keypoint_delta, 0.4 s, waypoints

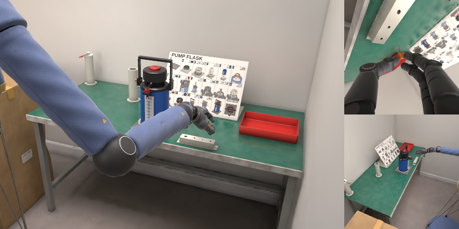R 197 721 1426, 49 55 68, -38 -57 73, 5, tips 0 -16 176, 15 14 178, -15 9 177. Base. Camera 846, 1 43 90, 100 -2 0

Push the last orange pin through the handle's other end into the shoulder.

R508458519447500532457498520t500505499i500495498m500499499 B500500500
